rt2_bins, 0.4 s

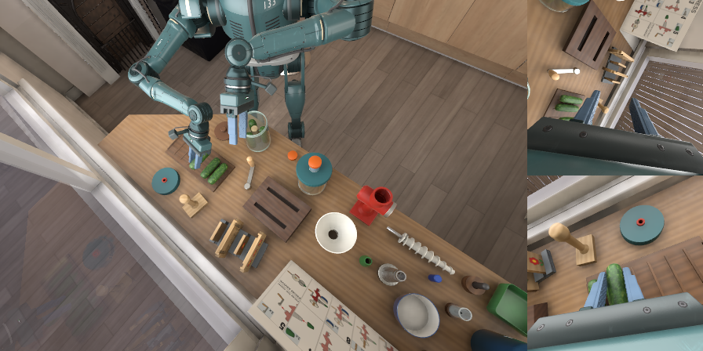R 574 -226 94, 50 -35 -79, -67 -73 -10, 29. L 585 -3 310, 68 -10 -72, 70 -19 69, 53. Base. Camera 906 170 885, -33 -15 -93, -7 99 -14

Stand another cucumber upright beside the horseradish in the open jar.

0 145 149 153 185 128 118 197 128 116 132 128 128 128 133 128 128 128
